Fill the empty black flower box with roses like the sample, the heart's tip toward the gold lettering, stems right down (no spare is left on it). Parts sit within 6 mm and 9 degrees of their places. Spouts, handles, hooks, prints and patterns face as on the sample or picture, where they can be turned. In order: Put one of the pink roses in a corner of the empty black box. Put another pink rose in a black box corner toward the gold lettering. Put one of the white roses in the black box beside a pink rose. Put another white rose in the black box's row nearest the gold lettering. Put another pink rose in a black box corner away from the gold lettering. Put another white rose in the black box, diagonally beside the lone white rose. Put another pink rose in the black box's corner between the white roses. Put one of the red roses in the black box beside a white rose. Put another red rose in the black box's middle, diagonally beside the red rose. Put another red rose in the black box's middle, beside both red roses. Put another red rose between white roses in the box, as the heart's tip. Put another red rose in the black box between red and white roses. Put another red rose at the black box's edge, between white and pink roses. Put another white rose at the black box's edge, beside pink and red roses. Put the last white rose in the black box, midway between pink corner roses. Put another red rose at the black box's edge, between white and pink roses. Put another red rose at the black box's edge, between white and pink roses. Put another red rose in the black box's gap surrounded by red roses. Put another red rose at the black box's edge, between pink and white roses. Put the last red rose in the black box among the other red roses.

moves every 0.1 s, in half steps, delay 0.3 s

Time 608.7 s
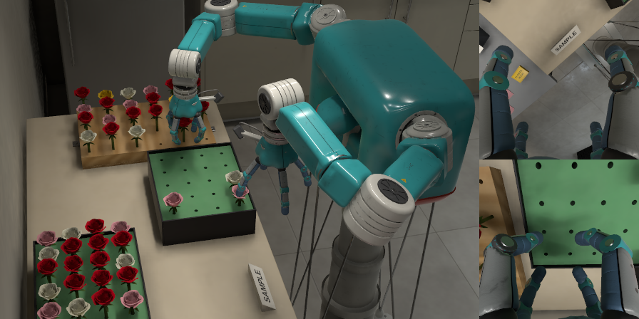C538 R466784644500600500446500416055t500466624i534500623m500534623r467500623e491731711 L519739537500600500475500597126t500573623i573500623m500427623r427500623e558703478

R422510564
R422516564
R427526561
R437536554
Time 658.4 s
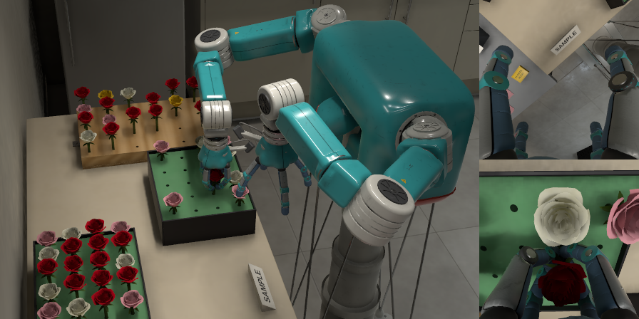C538 R488801612500600500446499416010t500491623i511500622m500514623r489500624e486743685 L519739537500600500475500597126t500573623i573500623m500427623r427500623e558703478

R502484500i509500501m500506500
R502482502
R502482502
R502482500
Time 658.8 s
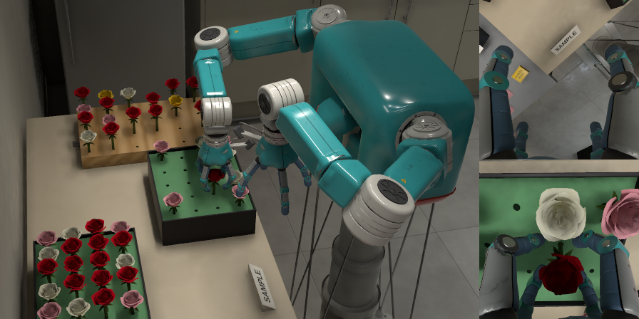C538 R488798612500600500446499416053t500468623i531500623m500534623r469500623e486741685 L519739537500600500475500597126t500573623i573500623m500427623r427500623e558703478

R502478500
R500474500
R500468500
R502454504
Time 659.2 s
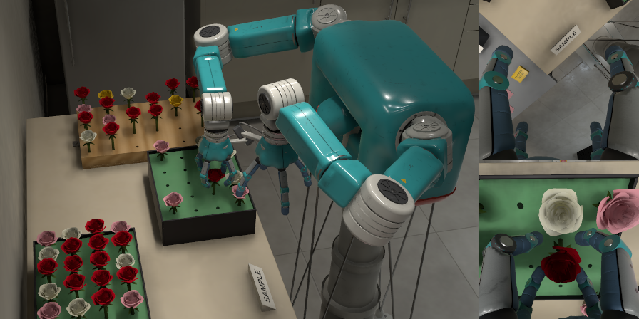C538 R488795612500600500446499416054t500466623i534500623m500534623r467500623e485740685 L519739537500600500475500597126t500573623i573500623m500427623r427500623e558703478

R501444512
R498450538
R494464569
R491476591
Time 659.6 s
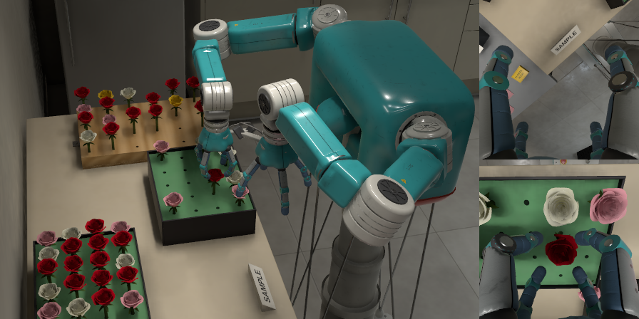C538 R488786613500600499446499416054t500466623i534500623m500534623r467500623e485736685 L519739537500600500475500597126t500573623i573500623m500427623r427500623e558703478

R491486601
R491492601
R489496601e541476597
R489500601502500500500
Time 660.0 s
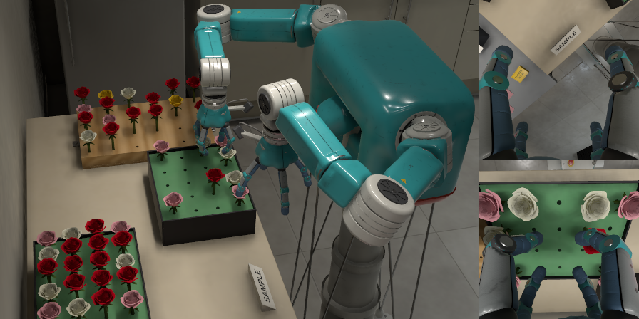C538 R486780629500600499446499416054t500466623i534500623m500534623r467500623e486731698 L519739537500600500475500597126t500573623i573500623m500427623r427500623e558703478

R489502601
R489502601
R489502601
R491504601
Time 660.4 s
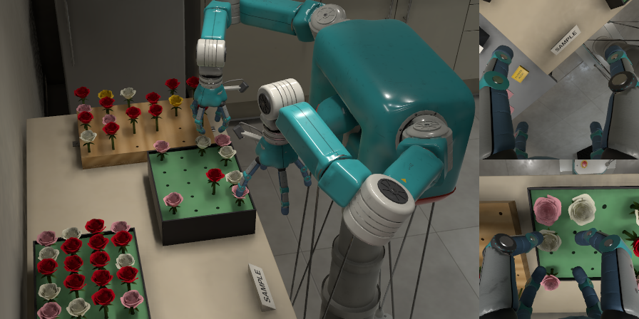C538 R484780651500600500446500416054t500466623i534500623m500534623r467500623e495726720 L519739537500600500475500597126t500573623i573500623m500427623r427500623e558703478

R489508601
R489512599
R489516599
R491526593
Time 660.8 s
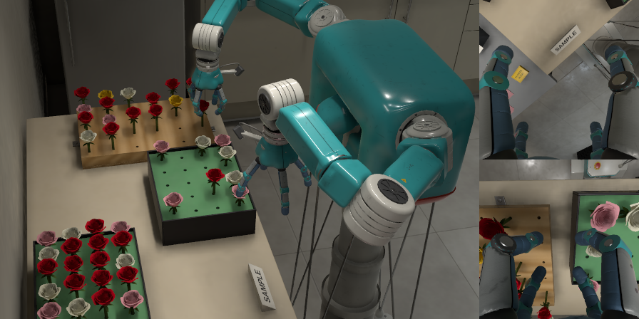C538 R481781674500600500446500416054t500466623i534500623m500534623r467500623e510720738 L519739537500600500475500597126t500573623i573500623m500427623r427500623e558703478

R492538581
R495550551
R498556524
R499548506
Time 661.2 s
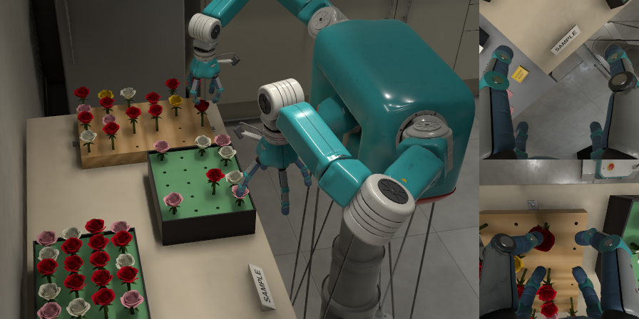C538 R479786695500600500445500416054t500466623i534500623m500534623r467500623e524713747 L519739537500600500475500597126t500573623i573500623m500427623r427500623e558703478

R500530500
R502514500
hold
hold
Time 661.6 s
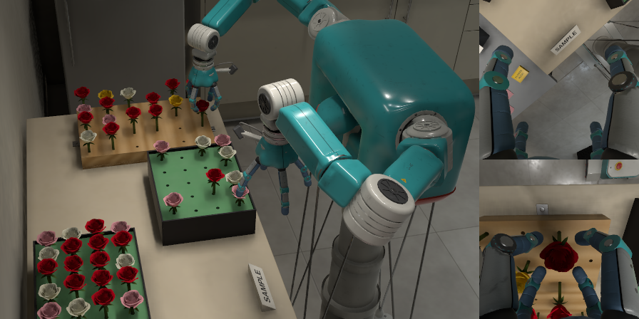C538 R478797700500600500446500416055t500466623i534500623m500534623r467500623e525716748 L519739537500600500475500597126t500573623i573500623m500427623r427500623e558703478

hold
R502504500t500505500i495500500m500496500r505500500
R500514500
R500518500i495500500m500496500r505500500
R500516500t500505500i494500500m500496500r505500500
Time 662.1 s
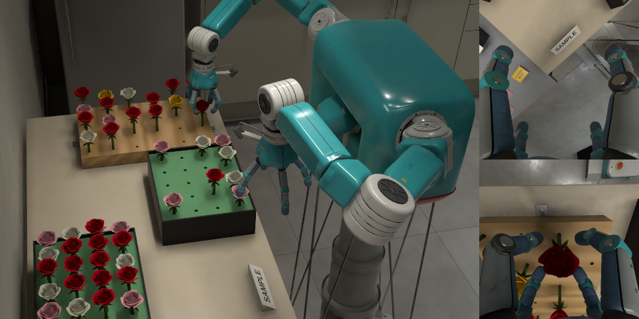C538 R478799700500600500446500416054t500466623i534500623m500534623r467500623e525717748 L519739537500600500475500597126t500573623i573500623m500427623r427500623e558703478

R502514500t500505500i495500500m500496500r505500500
R502510500i494500500m500496500r505500500
R502508500t500505500i494500500m500496500r505500500
R500508500t500505500i494500500m500496500r505500500
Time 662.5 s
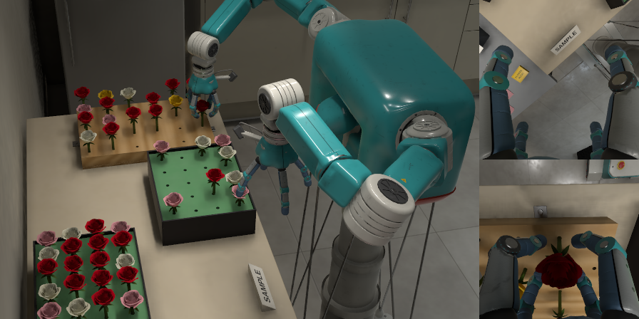C538 R478803700500600500446500416043t500472623i527500623m500529623r473500623e524719748 L519739537500600500475500597126t500573623i573500623m500427623r427500623e558703478

R500506502i494500500m500496500r505500500
R502504502t500505500i494500500m500496500r505500500
R502504500t500505500i494500500m500496500r505500500
Ri494500500m500496500r505500500
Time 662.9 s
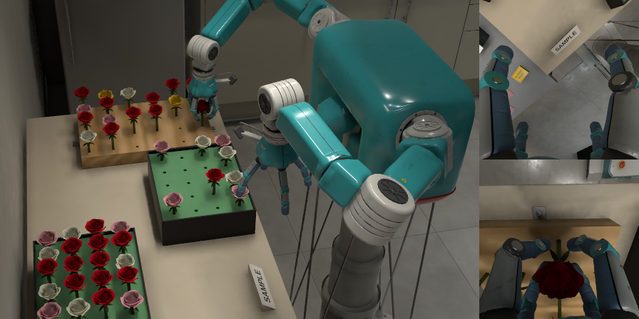C538 R478805700500600500446500416033t500478623i521500623m500525623r478500623e523721747 L519739537500600500475500597126t500573623i573500623m500427623r427500623e558703478

R500502500t500505500i494500499m500496500r505500500
Rt500505500i494500499m500495500r505500500
R502500500t500505500i494500500m500495500r505500500
Rt500505500i495500500m500495500r506500500
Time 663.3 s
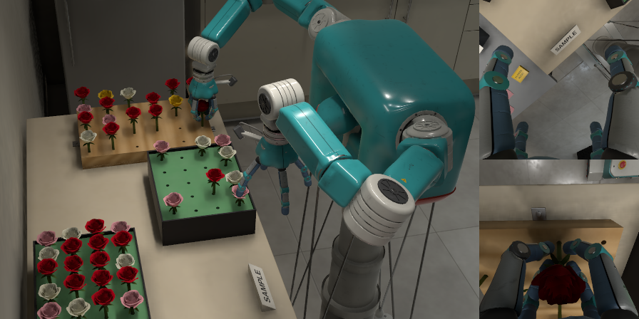C538 R478807700500600500446500416024t500484623i515500624m500521623r483500623e523722747 L519739537500600500475500597126t500573623i573500623m500427623r427500623e558703478

R502500500t500505500i495500500m500495500r506500500
Rt500505500i494500500m500495500r506500500
Rt500505500i498500500m500495500r502500500
R502494502t500505500i499500499m500495500r501500499
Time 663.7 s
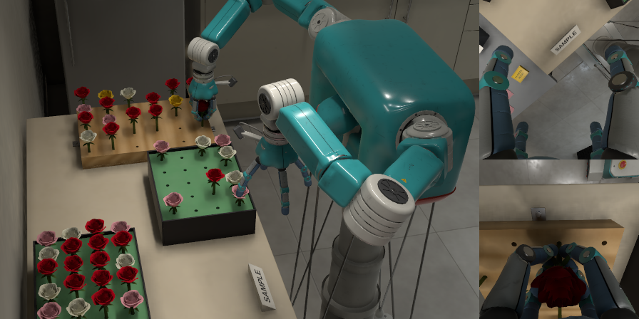C538 R478807700500600500446500416012t500490623i509500623m500515623r489500624e523722747 L519739537500600500475500597126t500573623i573500623m500427623r427500623e558703478

R502482502t500505500m500495500
R500464500t500503498i494500497m500496498r506500497
R500438496t500507495i486500493m500489493r514500493
R501416488t500511492i480500489m500483489r519500489
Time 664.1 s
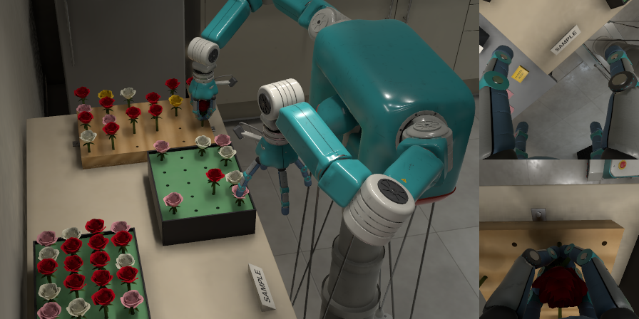C538 R478807700500600500446500416004t500494624i508500624m500511624r490500624e523722747 L519739537500600500475500597126t500573623i573500623m500427623r427500623e558703478

R499412466t500513492i479500488m500481488r520500488e493466493
R496420440i480500487
R493434422
R492446412
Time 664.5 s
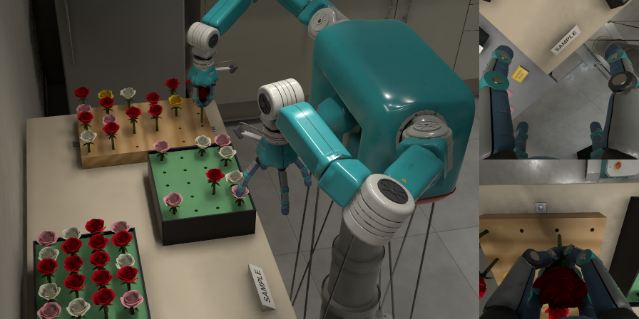C538 R478792698500600500445500416002t500495623i506500624m500510623r492500623e525716748 L519739537500600500475500597126t500573623i573500623m500427623r427500623e558703478

R493456406
R493462402
R491466400
R491470400t500512492
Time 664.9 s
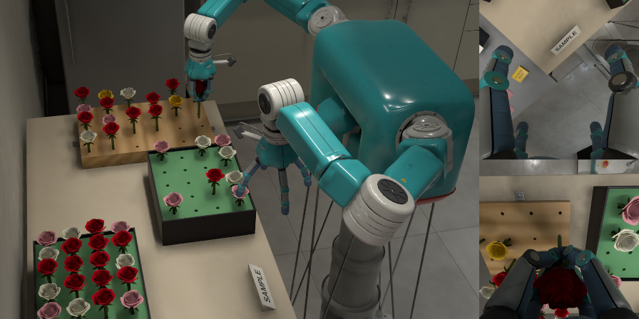C538 R476779680500600500446500416001t500495623i506500624m500510623r492500623e516716742 L519739537500600500475500597126t500573623i573500623m500427623r427500623e558703478

R491474400
R493476400
R493482400r518501489
R490492398r518501489
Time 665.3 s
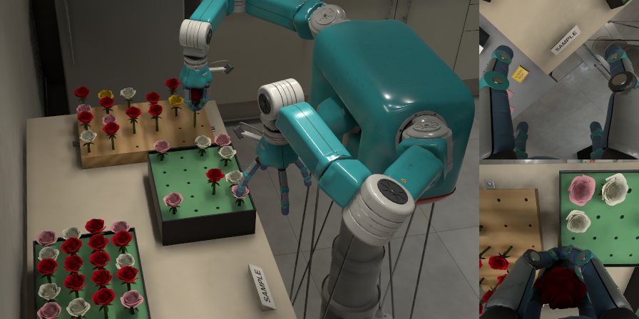C538 R474772658500600500445500416001t500495623i506500624m500510623r492500623e501721728 L519739537500600500475500597126t500573623i573500623m500427623r427500623e558703478

R491510400r518501489e463508407
R493526408r518501489
R496542434r518501489
R498552460498500500500r518501489
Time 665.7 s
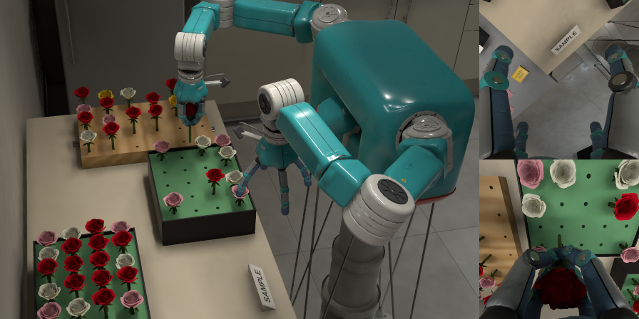C538 R471770635500600500445500416001t500495623i506500623m500510623r492500623e489724708 L519739537500600500475500597126t500573623i573500623m500427623r427500623e558703478

R500546484r518501489
R502530496r518501489
R502514500r518501489
Rr518501489
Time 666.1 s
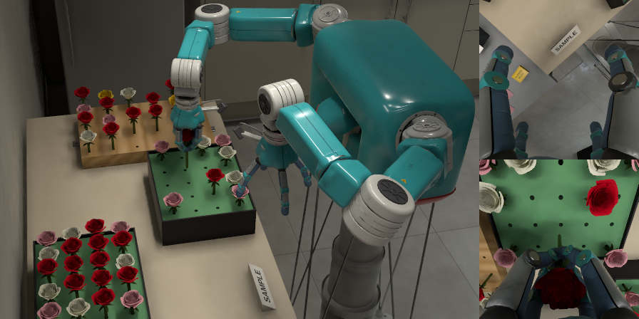C538 R470780622500600500445500416001t500495623i506500623m500510623r492500623e485728694 L519740537500600500475500597126t500573623i573500623m500427623r427500623e558703478

Rr518501489
Rr518501489
R502498502r518501489
R504506502m499482489r518501489
